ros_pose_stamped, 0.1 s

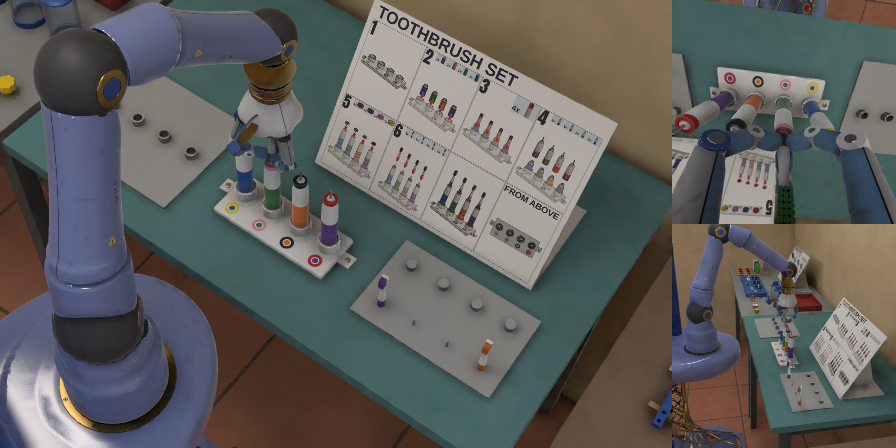R 447 32 1003, 0 1 -100, 40 92 0, 6, tips 0 -11 132, 10 6 132, -9 5 133. Base. Camera -285 -560 2186, 48 31 -82, 58 -81 4
pose: {position: {x: 0.4469, y: 0.0318, z: 1.0027}, orientation: {x: -0.204, y: -0.979, z: -0.002, w: 0.002}}
gripper: {position: 0.0064}
thumb: {thumb_x: 0.0000, thumb_y: -0.0114, thumb_z: 0.1323}
index: {index_x: 0.0096, index_y: 0.0060, index_z: 0.1317}
middle: {middle_x: -0.0095, middle_y: 0.0055, middle_z: 0.1328}
base: {forward: 0.0000, left: 0.0000, turn_left: 0.000}

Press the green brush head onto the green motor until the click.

pose: {position: {x: 0.4465, y: 0.0316, z: 0.9937}, orientation: {x: -0.204, y: -0.979, z: -0.002, w: 0.002}}
gripper: {position: 0.0000}
thumb: {thumb_x: 0.0000, thumb_y: 0.0041, thumb_z: 0.1203}
index: {index_x: -0.0084, index_y: -0.0065, index_z: 0.1137}
middle: {middle_x: 0.0095, middle_y: -0.0080, middle_z: 0.1142}
base: {forward: 0.0000, left: 0.0001, turn_left: 0.000}
